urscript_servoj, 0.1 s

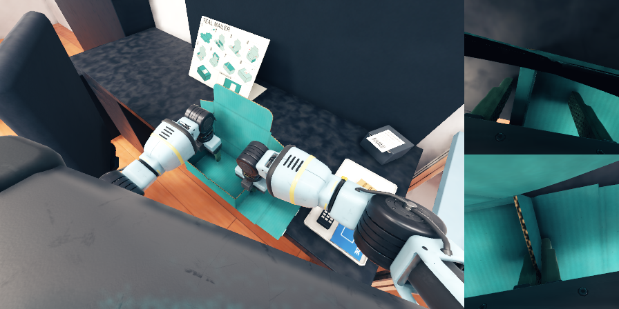R joints 78 -6 -93 61 55 -76 90, 470 74 758, 13 -4 -99, -29 -96 0, 2. L joints 49 19 -23 73 27 -88 -4, 557 281 757, 14 -2 -99, -32 -95 -3, 76. Torso joints 473. Base. Head 21 53. Camera 136 26 1385, 56 22 -80, 36 -93 0
servoj([1.3585, -0.1047, -1.6267, 1.0635, 0.9660, -1.3310, 1.5708]) # right
rq_move(249) # right
servoj([0.8520, 0.3391, -0.4077, 1.2685, 0.4679, -1.5350, -0.0666]) # left
rq_move(78) # left
set_torso([0.473])
set_base([0.000, 0.000, 0.0000])
set_head([0.3664, 0.9239])

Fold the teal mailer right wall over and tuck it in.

servoj([1.3616, -0.1111, -1.6276, 1.0558, 0.9645, -1.3353, 1.5723]) # right
rq_move(255) # right
servoj([0.8502, 0.3278, -0.4176, 1.2238, 0.4520, -1.4910, -0.0701]) # left
set_base([0.000, 0.000, -0.0003])
